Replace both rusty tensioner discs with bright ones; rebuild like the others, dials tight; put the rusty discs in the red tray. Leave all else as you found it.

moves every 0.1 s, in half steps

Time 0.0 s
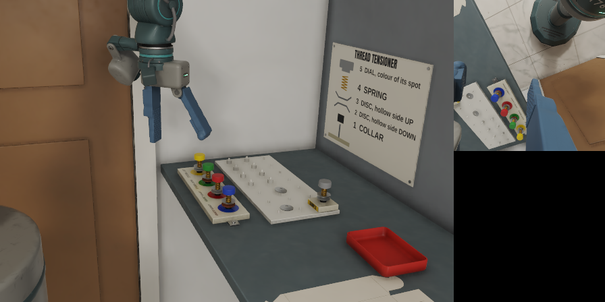C520 R471580478500600500406500534090e421455423

R497498499
B504498500
B513493500
B526486500
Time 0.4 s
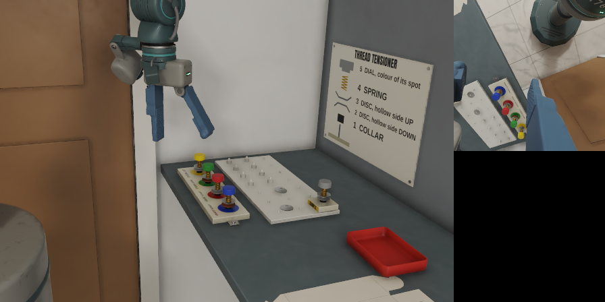C520 R473580480501600501406500534090e423455425

B538479500
B546474500
B551472499
B552472499
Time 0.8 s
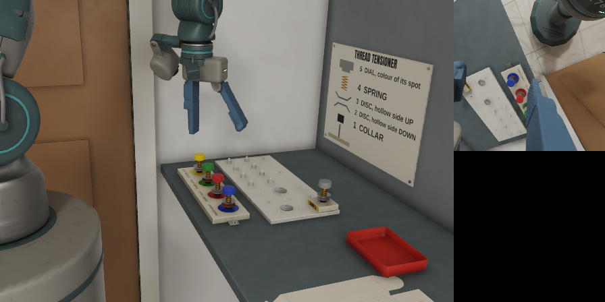C520 R492581495500600500406500534090e439455439

B548473500
B541477500
B532482500
B520489500
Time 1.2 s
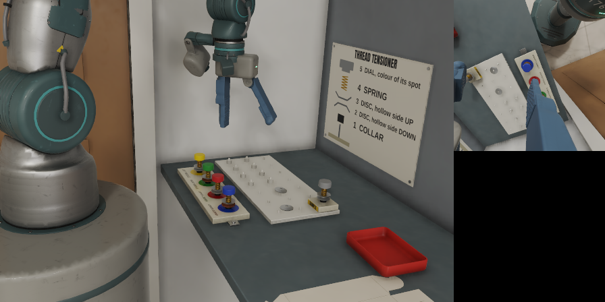C520 R506581508500600500406500534090e454454452

hold
hold
hold
hold
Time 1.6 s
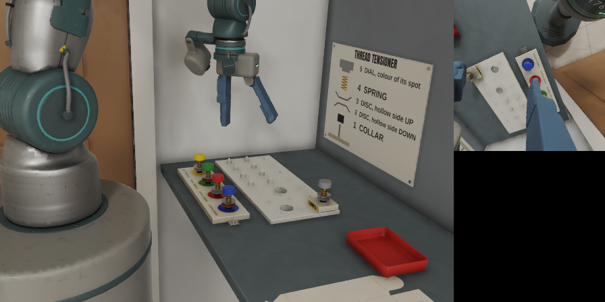C520 R506580508500600500406500534090e455454454

hold
hold
hold
R489500510502512495500
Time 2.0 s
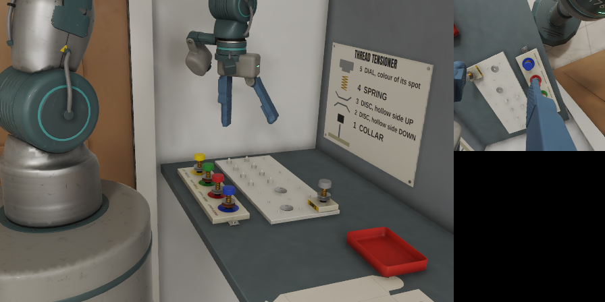C520 R506580508500600500406500535090e456455454

R482506526505528490500
R468510545509546486500
R461514560513562481500
R457514563516566479500
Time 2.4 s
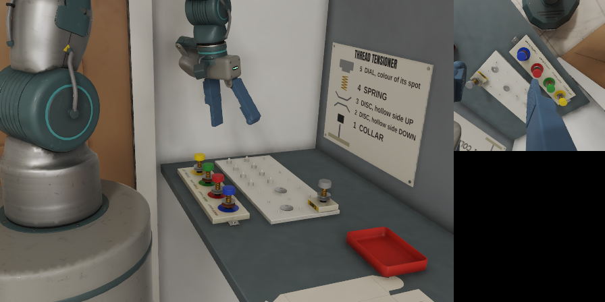C520 R499583519513599505426507567090e452455457

R460514561520564480500
R461512556522560483500
R467510546519550488500
R476506535516538491500
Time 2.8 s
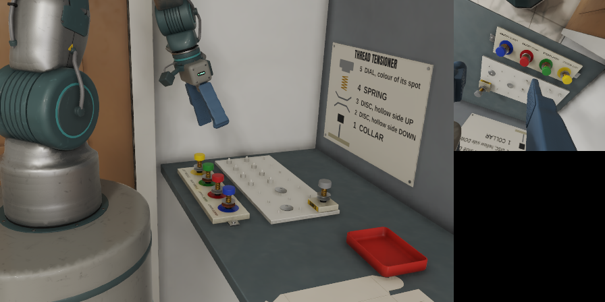C520 R492586530527596510459502591090e448456462

R488502518510522494500
R496500505505508498500
hold
hold
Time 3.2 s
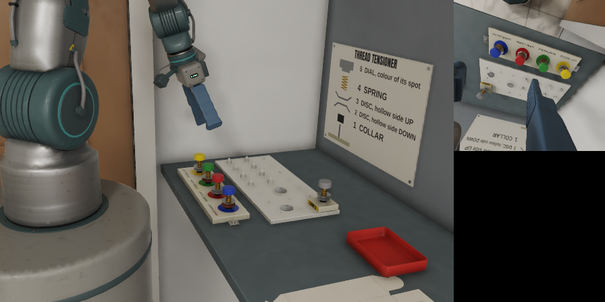C520 R491587532529595511465500594090e447456464

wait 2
R499496497
R500496496
R500496496
hold
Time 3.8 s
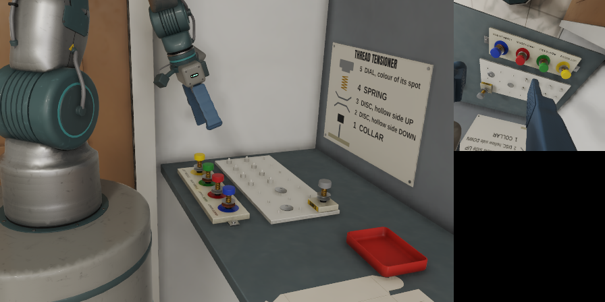C520 R491586532529595511465500594090e447456463

hold
hold
R499504497e500508504
R499518497e500522504
R499536497e502538505
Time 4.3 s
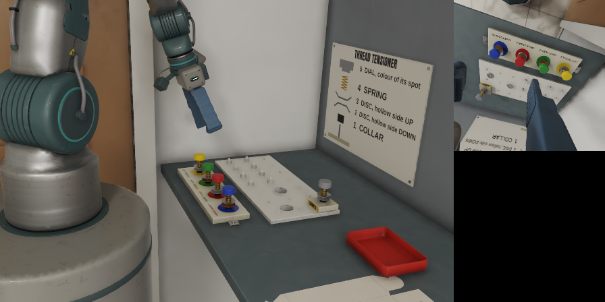C520 R491590532529595511465500594090e447457463

R498548499e503546510
R498548499e503546510
R499542497e502544505
R499538497e501542503
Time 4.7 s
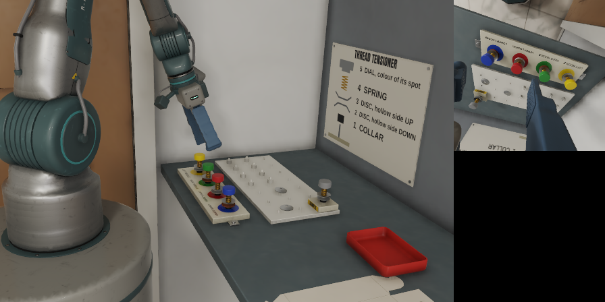C520 R491600532529595511465500594090e448467465

R499536497e501542503
R498534499e500540500
R499522497e498536493
R501508498e498520495
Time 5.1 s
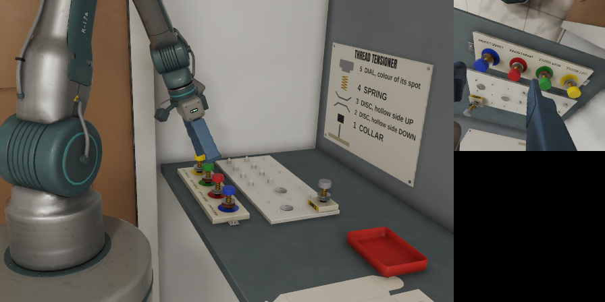C520 R491607532529595511465500594090e447475464

hold
hold
hold
hold
